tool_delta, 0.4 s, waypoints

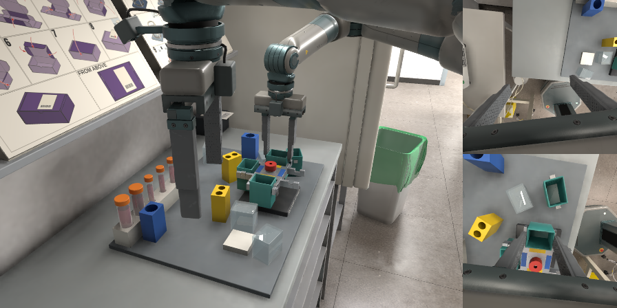R 121 458 916, 0 100 0, 92 0 -40, 57. L -43 253 430, 0 100 0, 16 0 99, 128. Base. Camera 1484, -1 45 89, 100 2 0

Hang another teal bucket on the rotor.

R495500506500500500492 L500500500500500500500 B500500500
